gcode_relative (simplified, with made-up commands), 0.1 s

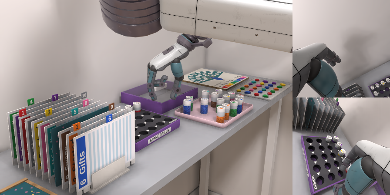R 811 -165 901, 1 0 -100, 73 68 1, 25, tips 22 27 153, 23 89 155, 9 55 93. L 831 66 1325, 0 0 -100, -100 0 0, 119, tips 22 14 152, 30 -130 154, 6 -130 154. Camera 145 890 1325, 54 -78 -33, -82 -57 0

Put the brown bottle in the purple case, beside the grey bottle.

T1 G91 G1 X-7.1 Y-22.4 Z0.4 A-0.2 B0.1 C0.1 S24.7
T2 G91 G1 X0.0 Y0.1 Z0.0
